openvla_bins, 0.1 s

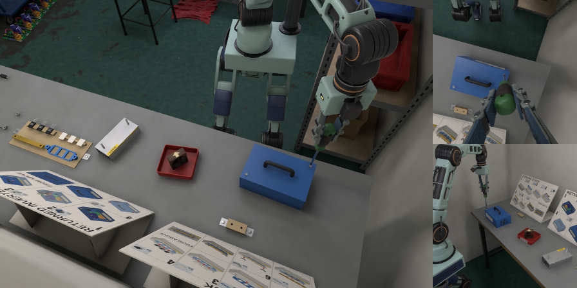R 275 -24 737, 6 53 84, 99 -15 3, 30. Base. Camera 875, -5 -53 -84

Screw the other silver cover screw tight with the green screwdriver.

129 128 128 126 104 90 0 128 128 128
